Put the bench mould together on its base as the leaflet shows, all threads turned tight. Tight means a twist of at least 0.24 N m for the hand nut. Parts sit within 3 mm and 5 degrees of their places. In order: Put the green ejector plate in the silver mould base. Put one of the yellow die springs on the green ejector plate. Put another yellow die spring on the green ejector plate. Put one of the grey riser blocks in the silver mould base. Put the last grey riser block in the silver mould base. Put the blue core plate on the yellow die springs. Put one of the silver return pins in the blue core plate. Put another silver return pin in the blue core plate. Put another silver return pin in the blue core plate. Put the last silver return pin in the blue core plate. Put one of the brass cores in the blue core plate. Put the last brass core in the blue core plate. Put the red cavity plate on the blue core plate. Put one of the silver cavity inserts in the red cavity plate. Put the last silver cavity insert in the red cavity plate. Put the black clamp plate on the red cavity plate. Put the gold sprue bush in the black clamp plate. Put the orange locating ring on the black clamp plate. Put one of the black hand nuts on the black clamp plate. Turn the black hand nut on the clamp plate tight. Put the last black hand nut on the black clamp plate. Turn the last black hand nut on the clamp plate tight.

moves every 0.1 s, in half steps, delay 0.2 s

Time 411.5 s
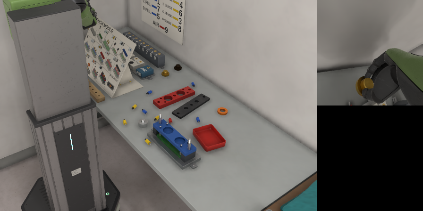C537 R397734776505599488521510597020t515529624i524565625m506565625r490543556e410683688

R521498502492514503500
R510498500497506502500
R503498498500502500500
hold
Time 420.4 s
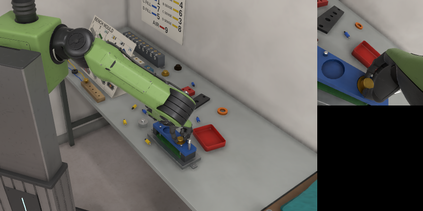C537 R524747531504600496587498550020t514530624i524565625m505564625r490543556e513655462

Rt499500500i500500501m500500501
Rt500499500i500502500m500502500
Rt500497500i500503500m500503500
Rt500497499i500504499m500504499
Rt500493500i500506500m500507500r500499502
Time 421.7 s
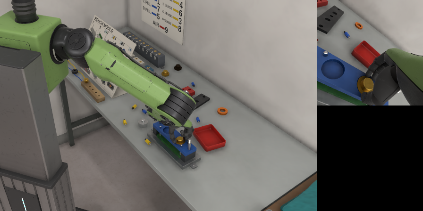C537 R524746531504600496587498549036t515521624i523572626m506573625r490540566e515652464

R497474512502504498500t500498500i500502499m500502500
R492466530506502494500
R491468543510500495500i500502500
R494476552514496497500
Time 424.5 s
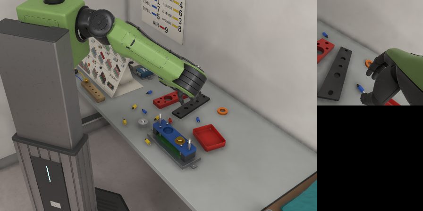C537 R535738584507599509586490550040t515519624i523575625m506574625r490540566e526658502

hold
R497496510500500496500
R492492524500500494500
R485492539500500494500
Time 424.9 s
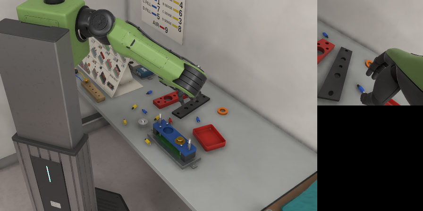C537 R535737584508599509586489550040t515519624i523575625m506574625r490540566e525660502

R482494557502496496500
R479496575502494498500
R480496587500490498500
R479500595498488500500
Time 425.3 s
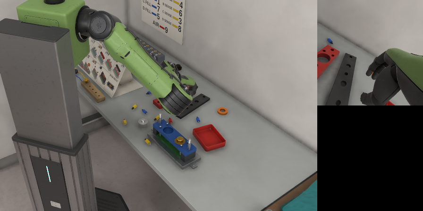C537 R531736596511599510585486551040t515519624i523575625m506574625r490540566e511683504

R481502599496486502500
R481504603496484502500
R479504603496482504500
R477506601496480504500
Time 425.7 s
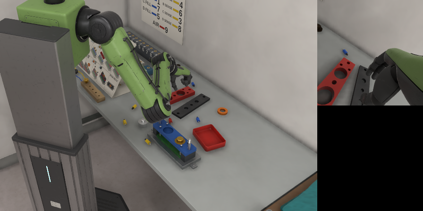C537 R527737617509599508579488560040t515519624i523575625m506574625r490540566e496704525

R477506601498478502500
R479508601498478502500
R481510601496478502500
R481514601496478502500
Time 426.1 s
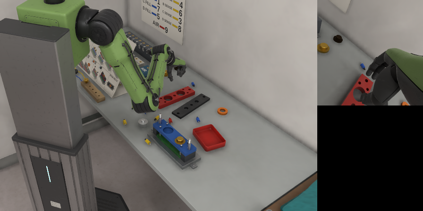C537 R521738642505600506567493574040t515519624i523575625m506574625r490540566e487710549

R479516599498480502500
R477516599498480502500
R477518599500480502500
R477524597500480500500
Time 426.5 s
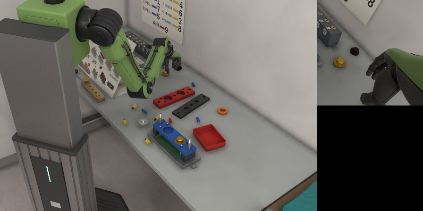C537 R517742664502600503555496584040t515519624i523575625m506574625r490540566e481707570

R480530591500482500500
R485532575500486500500
R488534557500488500500
R492532533
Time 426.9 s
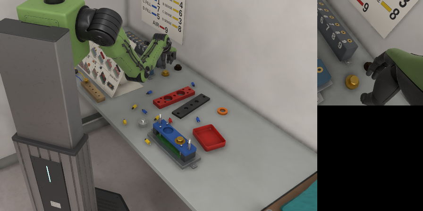C537 R513748681502600503544497590040t515519624i523575625m506575625r490540566e478698588

R497528518
R500518506
hold
R500502498500500500500
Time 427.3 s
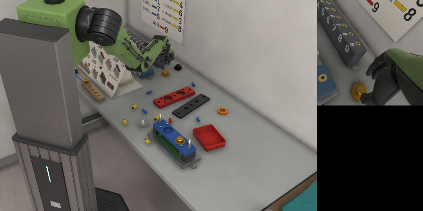C537 R511753687501600503542497591040t515519624i523575625m506575625r490540566e478693594

hold
R502502498
R506514498
R508530499
R506534498
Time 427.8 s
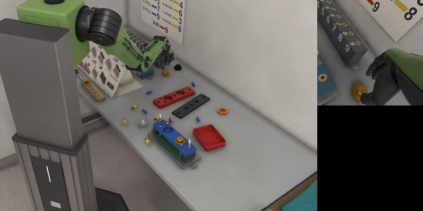C537 R512756686501600503542497591040t515519624i523575625m506575625r490540566e479693595

R504532498
R502526498
R500518498
R500508500
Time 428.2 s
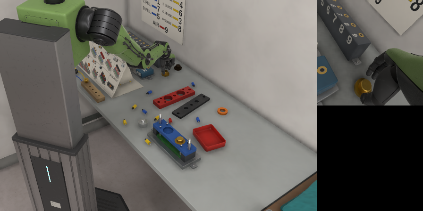C537 R513762686501600503542497591040t515519624i523575625m506575625r490540566e480690597

hold
hold
Rt500504500i500496500m500496500
Rt500512500i500488500m500489500
Ri500488500m500489500
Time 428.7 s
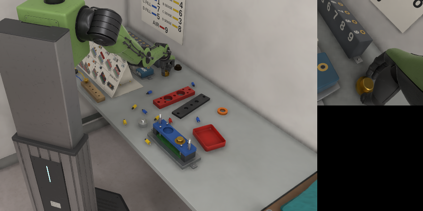C537 R513763686501600503542497591039t515520624i523574625m506574625r490540566e480690598

Rt500501500i500499500m500499500
Rt501505498i500497498m500500499r500500499
R500502500500500500500t501507498m500500499r500500497
R500500500t501509498i499494499m500495499
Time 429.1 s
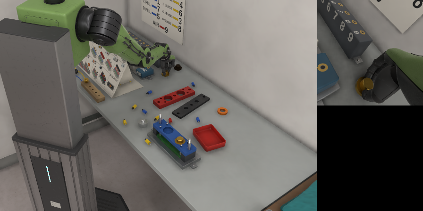C537 R513763686502600503542497591026t514526624i524567626m506566625r490540566e480690598

Rt501509498r500500497
Rt501510498i499493499m500496499r500500497
Rt501511498
Rt502513497i499492498m500496498r500501497
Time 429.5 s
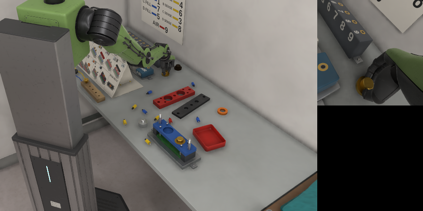C537 R513763686502600503542496591022t515528624i524566625m506564625r490541562e480690597

Rt502514496i499491498m500495498
R500494500t502516496m500494498r500501498
R500486500
R500482500t502518495i498489497m500493498r500501498
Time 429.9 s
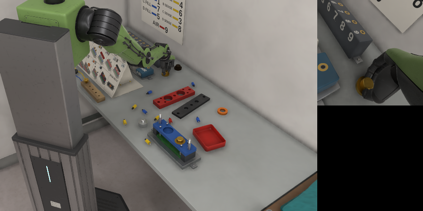C537 R513762686501600503542497591021t515529624i524566626m506564624r490542559e480690597

R500482500t502514496i499491497m500495498r500501498
R500488500
Rt502516495i499490497m499494498r500501499
Rt502518494i498490497m499493497
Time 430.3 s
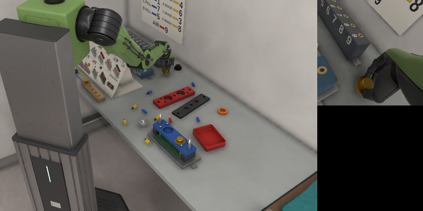C537 R513759686502600503542497591021t515529624i525565625m507564624r490543557e479692596

Rt502520493i498489497m499492497
R500496500r500500499
R500488500e500490500
R500474500t502519494e500476500
